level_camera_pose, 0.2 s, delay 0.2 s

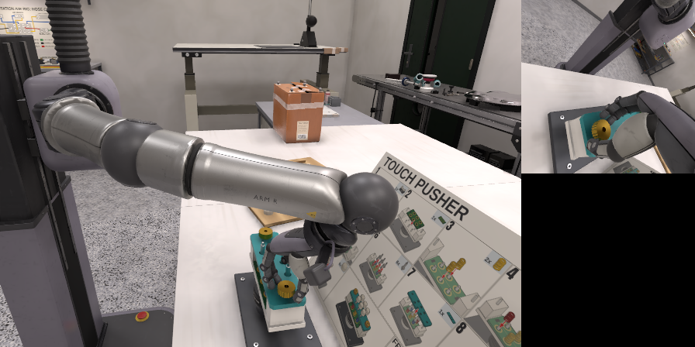R 43 354 393, 1 100 1, -72 0 69, 32, tips 13 17 104, 20 62 105, 5 62 105, -9 34 55. Base. Camera 1220, 1 39 92, 100 -2 0
R511588348501600501428500569032t500500500i500500500m500500500r500500500 B500500500

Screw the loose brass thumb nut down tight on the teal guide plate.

R511589348500600500428500570022t500505500i500495500m500495500
